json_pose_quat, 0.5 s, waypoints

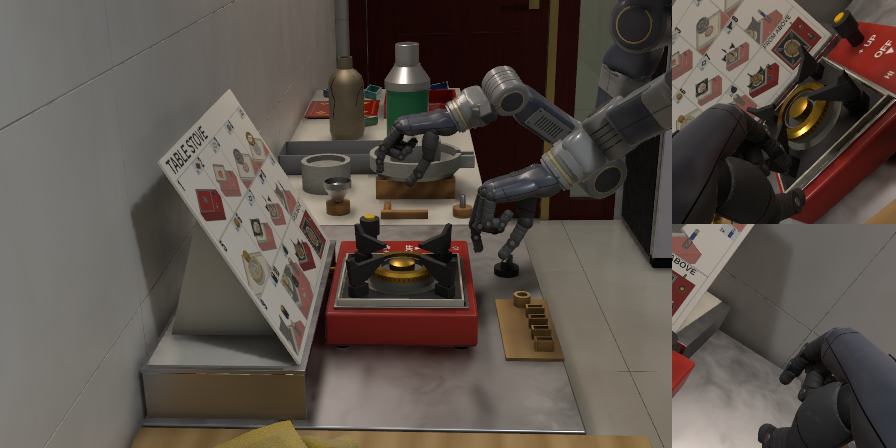R 522 -99 152, 43 9 -90, 90 1 43, 26, tips 15 18 125, 15 75 125, 6 44 74, -10 41 66, -21 39 60. L 378 217 133, 25 10 -96, -96 17 -23, 11, tips 15 -29 125, 15 -65 126, 7 -44 74, -10 -40 66, -22 -39 59. Base. Camera 485 1432 605, 9 -94 -34, -100 -8 -3
{"right": {"position": [0.522, -0.099, 0.152], "rotation": [0.128, 0.677, 0.701, 0.185], "gripper": 0.026, "thumb": [0.015, 0.018, 0.125], "index": [0.015, 0.075, 0.125], "middle": [0.006, 0.044, 0.074], "ring": [-0.010, 0.041, 0.066], "little": [-0.021, 0.039, 0.060]}, "left": {"position": [0.378, 0.217, 0.133], "rotation": [0.131, -0.644, 0.752, -0.043], "gripper": 0.011, "thumb": [0.015, -0.029, 0.125], "index": [0.015, -0.065, 0.126], "middle": [0.007, -0.044, 0.074], "ring": [-0.010, -0.040, 0.066], "little": [-0.022, -0.039, 0.059]}, "base": [0.000, 0.000, 0.000]}

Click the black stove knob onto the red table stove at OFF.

{"right": {"position": [0.516, -0.119, 0.152], "rotation": [0.139, 0.686, 0.683, 0.207], "ring": [-0.010, 0.041, 0.065], "little": [-0.021, 0.039, 0.059]}, "left": {"position": [0.352, 0.102, 0.110], "rotation": [0.069, -0.609, 0.789, -0.025], "middle": [0.006, -0.044, 0.074], "little": [-0.021, -0.039, 0.059]}}
